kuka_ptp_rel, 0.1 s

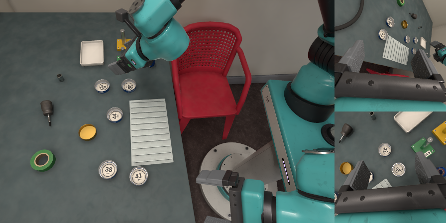R joints -13 41 95 87 -38 101, 713 -152 166, 70 -26 -67, -34 -94 1, 90. L joints -6 13 147 9 -37 -163, 486 249 201, 84 -18 -51, 20 -77 60, 94. Camera 601 294 631, -6 -50 -87, -100 -3 8

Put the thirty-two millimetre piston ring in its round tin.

END
